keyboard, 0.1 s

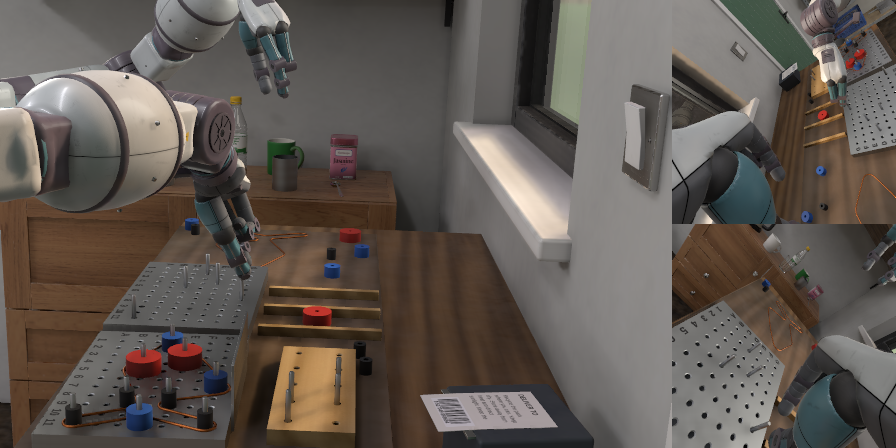R -117 373 1209, 31 95 8, 2 -9 100, 7, tips 21 38 153, 24 77 155, 9 54 92. L -101 163 1550, 19 98 6, -45 4 89, 33, tips 21 -21 153, 22 -95 155, 8 -54 93. Camera 463, 1 25 97, 100 -4 0

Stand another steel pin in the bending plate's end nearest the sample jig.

R> d6 r18 s10 x1 L> x1
